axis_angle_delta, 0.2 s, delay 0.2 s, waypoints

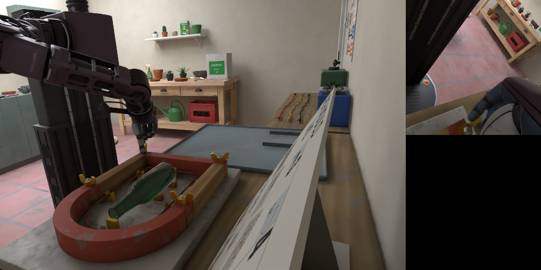R 357 -77 84, 1 0 -100, -67 74 -1, 18, tips 12 17 105, 13 58 106, 5 37 62, -8 34 55, -18 33 50. Base. Camera 897 -550 321, -55 78 -29, 83 56 -6

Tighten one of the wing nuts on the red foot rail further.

position: 0.0 0.0 0.0; rotation: 0.02 -0.01 -1.00 27.2; gripper: 1.4; thumb: 0.1 0.3 0.0; index: -0.1 0.0 0.0; middle: 0.0 0.0 0.0; ring: 0.0 0.0 0.0; little: 0.0 0.0 0.0
base: 0.0 0.0 0.0
